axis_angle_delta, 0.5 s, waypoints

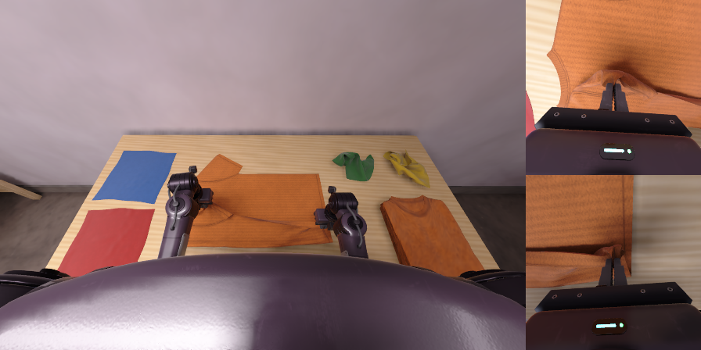R 323 -248 849, -5 0 -100, 0 -100 0, 3. L 393 240 896, 8 1 -100, 3 -100 -1, 4. Base. Head 0 58. Camera 121 0 1567, 53 0 -85, 0 -100 0

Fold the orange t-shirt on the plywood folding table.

right position: 1.0 0.0 -1.9; rotation: -0.02 1.00 -0.02 3.5; gripper: 0.0
left position: 4.5 -0.1 -5.9; rotation: -0.04 0.97 0.25 11.4; gripper: 0.5
base: 0.0 0.0 0.0
